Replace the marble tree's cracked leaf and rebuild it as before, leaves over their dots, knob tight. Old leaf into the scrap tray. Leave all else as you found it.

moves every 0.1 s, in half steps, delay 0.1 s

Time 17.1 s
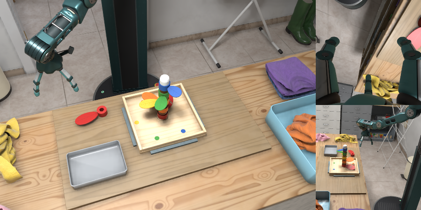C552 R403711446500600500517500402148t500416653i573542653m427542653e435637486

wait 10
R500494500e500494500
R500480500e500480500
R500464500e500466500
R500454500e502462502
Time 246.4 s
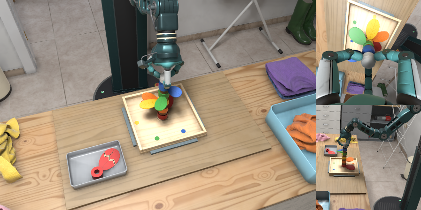C552 R507676420500600500491500600028t500477635i520511635m481511635e485641496

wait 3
Ri496498498m504498498
Rt500502499
R498498500t500501500i497499499m503498499
hold
hold
R498498500500542500500i496498498
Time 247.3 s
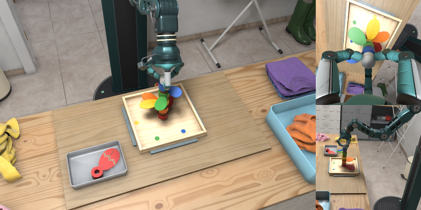C552 R507678420500600500491500600029t500476635i520511636m481511636e485642496

R498500502500584500500
R498500502500598500500t500502499
R500500500500600500500t500503499m505497497
R500500500500600500500t500503498i496498498m506496496
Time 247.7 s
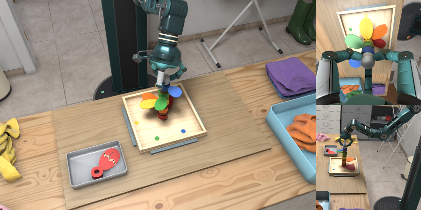C552 R507678420500600500539500592029t500476635i519511635m480512636e489639495

R500500500500600502500t500503498
R500500500500600502500i496498498
R498498500500598500500
R498498500500590500500
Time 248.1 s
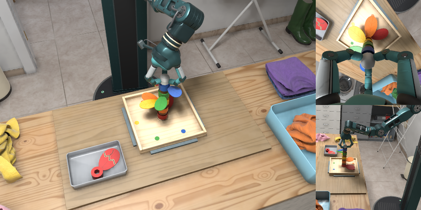C552 R507678420500600500591500541028t500477635i519511635m480511635e495628487

R498500500500582500500
R498498502500562500500t500503499
R498498502500532500500m506496497
Ri496499498
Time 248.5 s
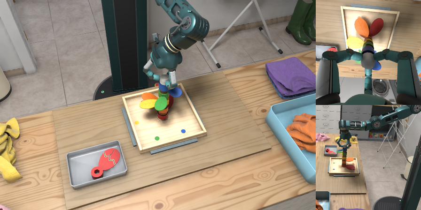C552 R507678420499600500598501483028t500477635i519511635m480511636e498612477

Ri496499498
Ri496499498
Rt500502499i498499499m504498498
Rt500501500i499500500m501500500
R498500500500492498500t500499500i501500500m499500500
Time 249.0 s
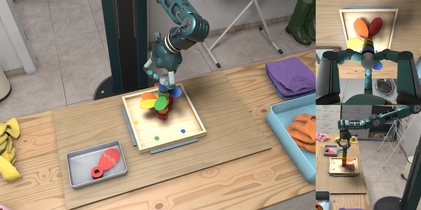C552 R507678420499600500598501479028t500477635i519511635m480511636e498609476

R500500500500478498500t500498500i501501500m499501500
R500500500498456498500
R502500500500426498500
R502500500500406500500i500500499
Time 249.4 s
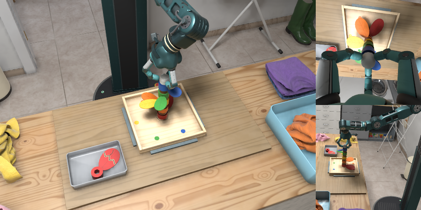C552 R506678420500600500600500495032t500475636i520512636m478512636e497617480

R500500500500392500500m500500499
R500500502500386500500
R498498502500382500500
R498498500500380500500
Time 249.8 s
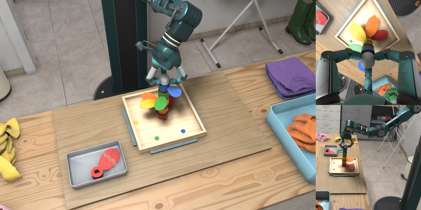C552 R507678420500600501574500567033t500474636i521512635m478512636e493633490

R500498500500380500500t500501499
R500500500498390500500
R500500498498432498500
R500500498500476498500
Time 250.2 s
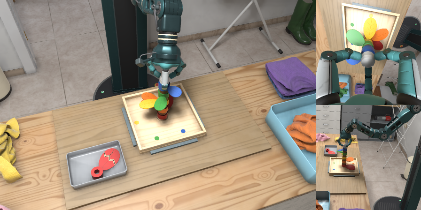C552 R507677420499600500496500600033t500475635i521512635m478513635e485641496

R500500500500496500500
hold
Rt500502501i501501501m501499501
Rt500504501m503498501
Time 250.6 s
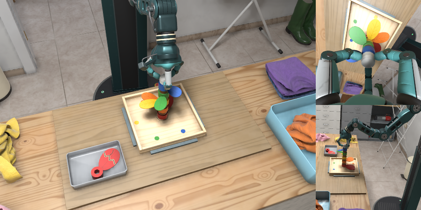C552 R507677420500600500485500599033t500475635i521512635m478513635e484642497

R500500500500504500500t500499501
R500500500500516500500t500499500m501500500
R500500502500534500500t500502498i496498498m503498497
R500500502502570500500t500506498i493496497m506496496
